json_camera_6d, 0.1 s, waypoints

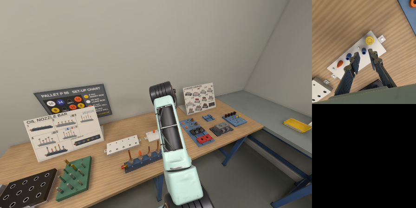R 86 194 923, 0 83 55, 100 3 -4, 30. Base. Camera 740, 0 -83 -55
{"arm": {"position": [0.086, 0.194, 0.923], "rotation": [0.051, -0.552, 0.833, 0.999, 0.030, -0.041], "gripper": 0.030}, "base": [0.000, 0.000, 0.000]}

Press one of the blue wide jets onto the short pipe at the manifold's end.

{"arm": {"position": [0.086, 0.215, 0.936], "rotation": [0.052, -0.552, 0.832, 0.999, 0.031, -0.042], "gripper": 0.030}, "base": [0.000, 0.000, 0.000]}
